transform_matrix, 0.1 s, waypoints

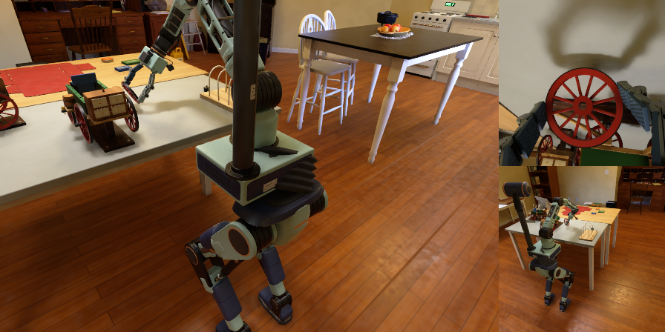R 654 114 896, 16 61 -78, -95 -13 -29, 101. Base. Camera -563 545 1320, 63 -56 -54, -65 -76 3
matrix: 0.279 -0.947 0.156 0.654 -0.784 -0.131 0.606 0.114 -0.554 -0.292 -0.780 0.896; gripper: 0.101
base: 0.000 0.000 0.000

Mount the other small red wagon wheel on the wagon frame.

matrix: 0.134 -0.989 0.068 0.626 -0.621 -0.030 0.783 0.141 -0.773 -0.147 -0.618 0.895; gripper: 0.091
